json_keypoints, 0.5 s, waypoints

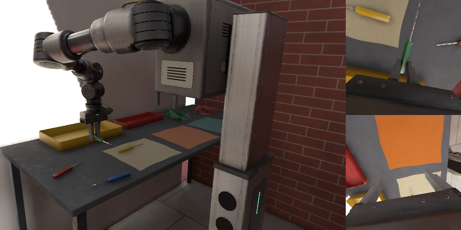R 429 -222 182, 0 0 -100, -100 0 0, 110. L 518 153 72, 1 0 -100, -2 100 0, 16. Base. Camera -392 718 448, 62 -75 -25, -76 -64 4
{"right": {"points": [428.2, -221.9, 302.4, 493.5, -221.8, 182.6, 363.5, -221.6, 182.2]}, "left": {"points": [517.4, 152.2, 191.6, 517.7, 170.7, 71.7, 518.3, 134.9, 71.6]}, "base": [0.0, 0.0, 0.000]}

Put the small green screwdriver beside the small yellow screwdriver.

{"right": {"points": [428.1, -221.6, 302.6, 493.5, -221.6, 182.8, 363.5, -221.4, 182.4]}, "left": {"points": [478.9, 71.7, 196.8, 487.3, 84.9, 76.8, 470.7, 58.6, 76.8]}}
